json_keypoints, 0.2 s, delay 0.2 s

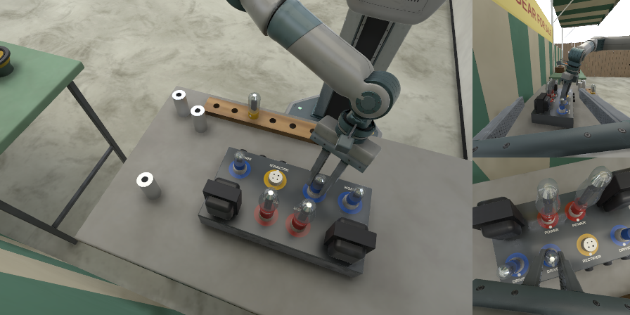R 699 2 101, 27 -8 -96, -30 -96 -1, 28. L 660 340 253, 32 -94 -7, -94 -33 11, 128. Base. Camera 1045 -39 701, -47 -25 -85, -44 90 -2
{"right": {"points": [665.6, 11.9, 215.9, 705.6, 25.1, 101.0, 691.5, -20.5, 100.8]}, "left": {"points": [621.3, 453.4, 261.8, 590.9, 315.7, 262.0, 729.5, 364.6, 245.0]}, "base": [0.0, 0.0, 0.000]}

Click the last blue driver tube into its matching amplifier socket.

{"right": {"points": [665.0, 11.9, 196.6, 700.6, 12.1, 81.5, 694.4, -7.8, 81.4]}, "left": {"points": [620.6, 453.2, 262.4, 590.2, 315.6, 262.3, 728.9, 364.5, 245.5]}}
